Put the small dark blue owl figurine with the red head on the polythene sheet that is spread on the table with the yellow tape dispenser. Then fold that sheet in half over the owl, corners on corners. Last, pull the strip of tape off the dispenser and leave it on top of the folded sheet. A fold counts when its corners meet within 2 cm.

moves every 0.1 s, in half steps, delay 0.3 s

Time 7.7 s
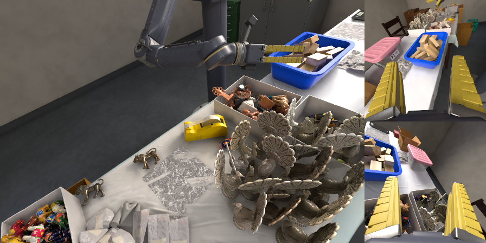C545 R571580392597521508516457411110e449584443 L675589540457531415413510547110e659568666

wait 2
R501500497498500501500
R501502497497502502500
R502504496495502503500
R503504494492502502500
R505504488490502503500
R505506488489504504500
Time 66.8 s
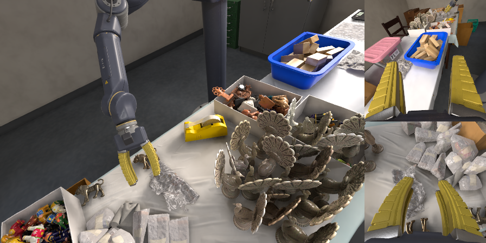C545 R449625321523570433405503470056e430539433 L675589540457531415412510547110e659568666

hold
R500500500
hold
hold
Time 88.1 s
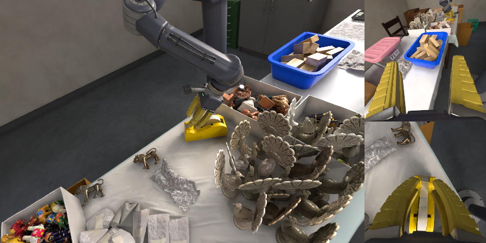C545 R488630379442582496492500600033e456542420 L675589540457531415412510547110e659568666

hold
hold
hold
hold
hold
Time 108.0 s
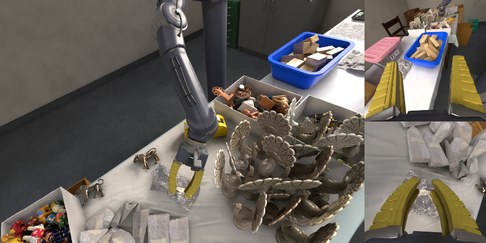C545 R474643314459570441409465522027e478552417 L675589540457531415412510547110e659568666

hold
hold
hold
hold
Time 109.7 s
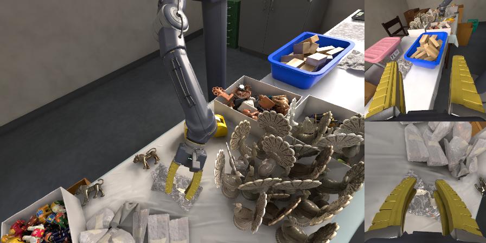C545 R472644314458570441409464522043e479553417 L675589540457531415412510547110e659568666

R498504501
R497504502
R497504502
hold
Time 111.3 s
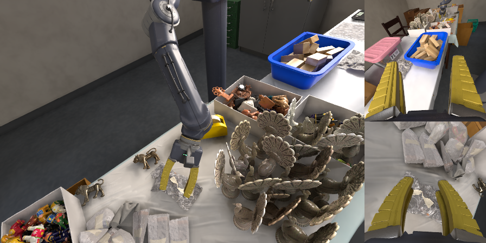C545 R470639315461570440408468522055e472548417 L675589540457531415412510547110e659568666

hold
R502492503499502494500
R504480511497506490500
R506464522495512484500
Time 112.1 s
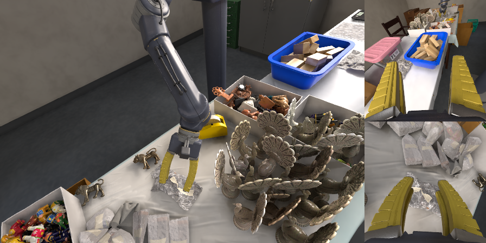C545 R472633318464572440407478529055e465542417 L675589540457531415412510547110e659568666

R479492582497526483500
R480498565499520487500
R487500540499514491500
R495502519
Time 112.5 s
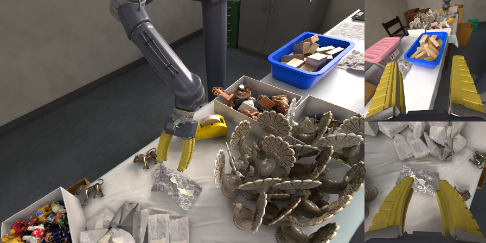C545 R470627333466575443412495547055e449532421 L675589540457531415412510547110e659568666

hold
R498500501
hold
hold
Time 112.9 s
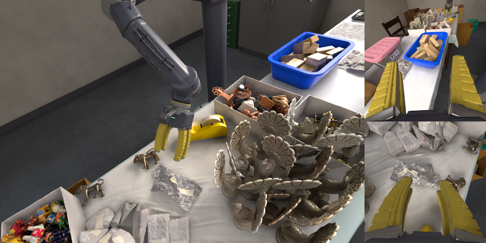C545 R467627341466576445416500554060e441530425 L675589540457531415412510547110e659568666

hold
R500502488498498497505
R501504474497494490521
R499510454494488482500
R498514438491482477539
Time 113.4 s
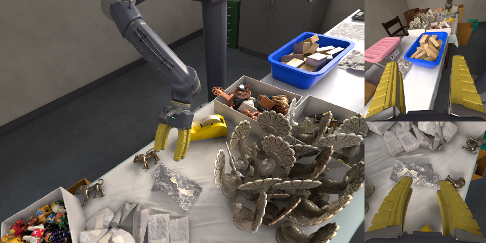C545 R467627341465577446416500554060e441530425 L675589540457531415413510547110e659568666

R498514429491480473500
R498516427490478471540
R499524436489480474540e522528494
R498532450491484480540
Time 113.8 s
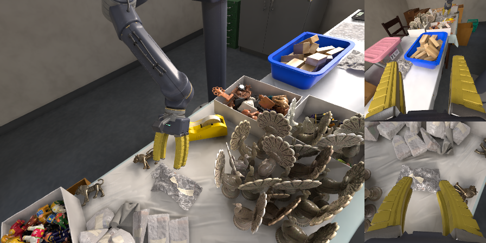C545 R467629331479577440412512547060e441533425 L675589540457531415413510547110e659568666

R500532472494492490500
R499532491497498495500
R499532498
R498532501
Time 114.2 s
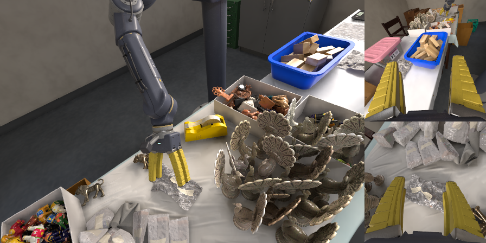C545 R467634318501575434411530533095e445539424 L675589540457531415412510547110e659568666

R496524505
R493512509
R492506514500502500500
R491502517
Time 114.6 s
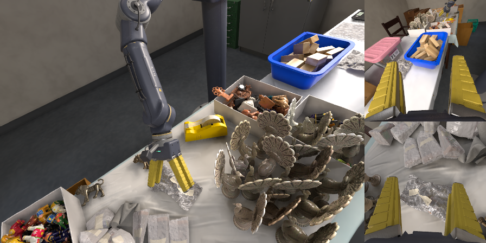C545 R467641317504575433411533532110e449544423 L675589540457531415412510547110e659568666

R490500515500502500500
R490500515
R491502517500502500500
R492500518
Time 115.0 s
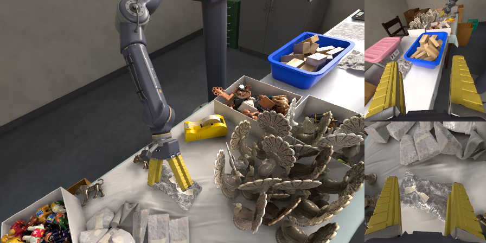C545 R465643320503574433411533533109e446545425 L675589540457531415412510547110e659568666

R495500519500502500500
R499500517500502500500
R500500516500504500500
R503500517
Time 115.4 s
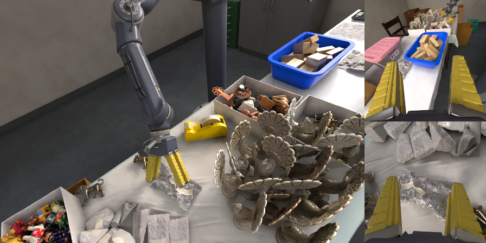C545 R463643323502574433412533534109e442544427 L675589540457531415412510547110e659568666

R506502518500504500500
R506500515500504500500
R506500510
R503500505
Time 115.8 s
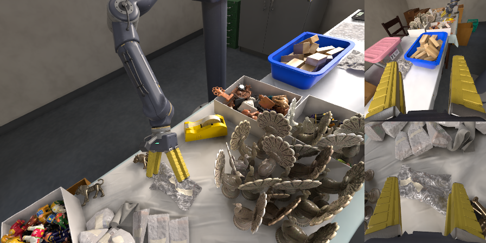C545 R463643327500574433413533536109e439544428 L675589540457531415412510547110e659568666

hold
R501500502
hold
hold
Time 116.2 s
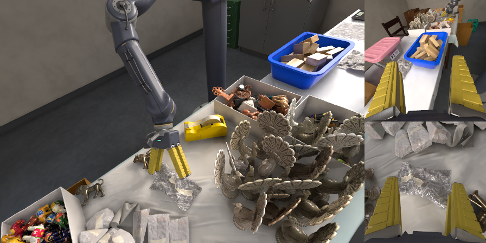C545 R464643329499574433413533537109e437543429 L675589540457531415412510547110e659568666

R500494500
R500484500e498484497
R499470498
R501460495
R502468476500496500500
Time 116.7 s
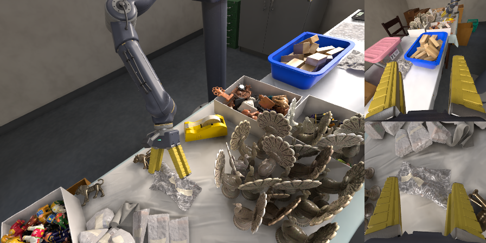C545 R464642329499574433413533537110e437543429 L675589540457531415412510547110e659568666

R507482452500492500500
R510502446502492499500
R507514452500492500500
R503522470
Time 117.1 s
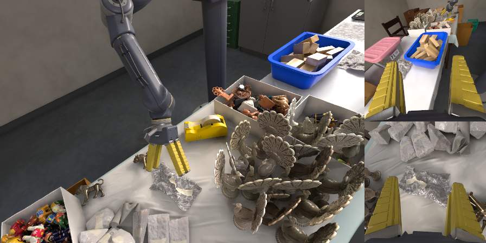C545 R464635327500574433413533536109e436539429 L675589540457531415413510547110e659568666

R502530487
R498530497
R499524498
R498514501
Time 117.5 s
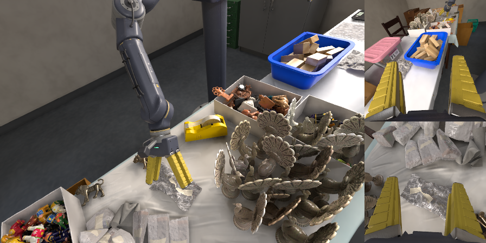C545 R466637318504574433411533531110e446543424 L675589540457531415413510547110e659568666

R501508502
R502504499
hold
hold
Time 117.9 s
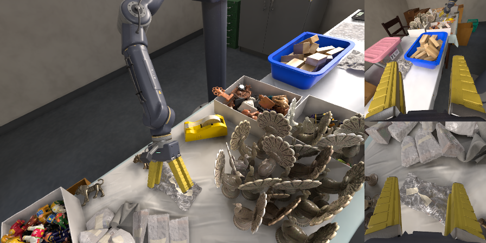C545 R466643317504574433411533532109e449547424 L675589540457531415413510547110e659568666

R499502503
R498502504
R495502508
R495502512
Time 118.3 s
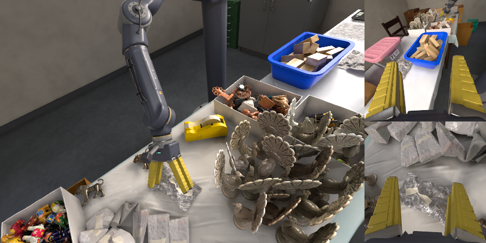C545 R466643317503575433411532532110e449547424 L675589540457531415412510547110e659568666

R493502516500502500500
R490502515
R491502517
R491502517502502499500
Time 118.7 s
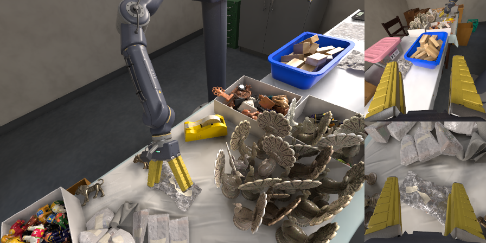C545 R465643319504574433411532531109e447546425 L675589540457531415412510547110e659568666

R493502516502504499500
R496502516499504498500
R499502517499504498500
R500502519500504500500
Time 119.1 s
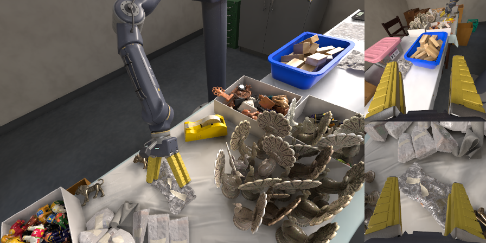C545 R464643322502575434411532533109e443545426 L675589540457531415412510547110e659568666

R503502517500504500500
R506502518
R508502514499504498500
R509500511
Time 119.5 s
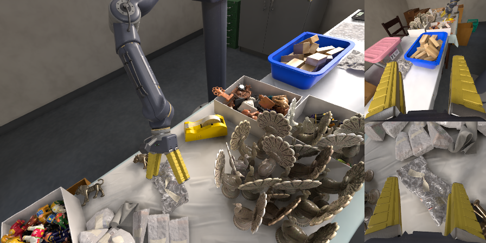C545 R463643326500574433412532535109e439545428 L675589540457531415412510547110e659568666

R508502509
R504502507
R502502503502502499500
R500502500e504494495
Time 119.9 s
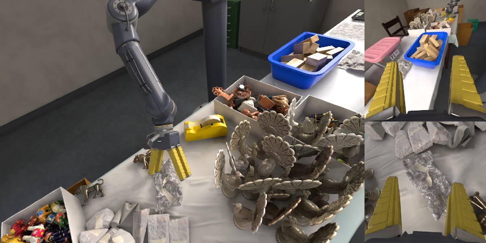C545 R465643329499574433413532537109e437545429 L675589540457531415412510547110e659568666

hold
hold
hold
hold
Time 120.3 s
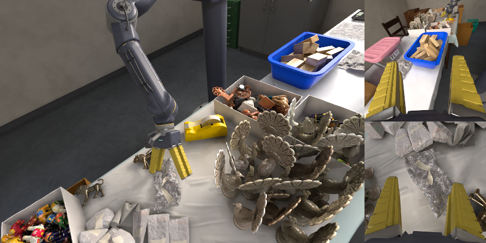C545 R465643329498575433413532538109e438544429 L675589540457531415412510547110e659568666

R500498500
R500494500
R500486500
R500480500
R503472501
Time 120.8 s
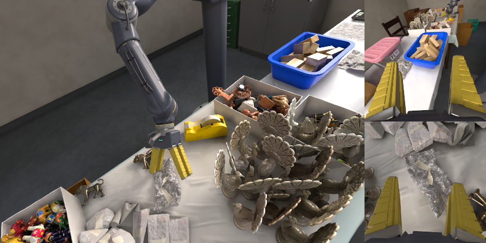C545 R465643330499575434413532538109e438544429 L675589540457531415412510547110e659568666

R506466503
R510458513503502505500
R514454524506504510500
R516464535510510517500
